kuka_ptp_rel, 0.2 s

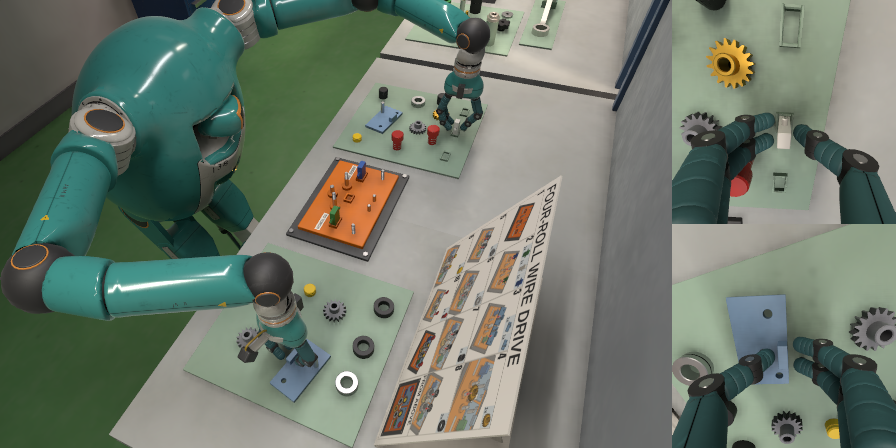R joints 87 85 -66 95 95 -84 -136, 511 -385 26, 1 1 -100, -97 23 -1, 17, tips 0 -18 145, 12 17 147, -12 17 147. L joints 103 64 -81 66 -81 85 25, 616 327 33, -1 0 -100, 100 1 -1, 18, tips 0 18 146, 12 -17 147, -12 -17 147. Torso joints 423. Base. Camera 768 -661 786, -31 57 -76, 91 41 -6

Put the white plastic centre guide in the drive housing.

R: GRIP(18.0)
L: PTP_REL {A1 -0.06, A2 -0.04, A3 0.01, A4 -0.01, A5 -0.04, A6 -0.04, A7 -0.51}
L: GRIP(15.5)
L: SET_thumb({thumb_x 0.0, thumb_y -2.9, thumb_z 0.0})
L: SET_index({index_x 0.0, index_y 2.7, index_z 0.0})
L: SET_middle({middle_x 0.0, middle_y 2.6, middle_z -0.1})
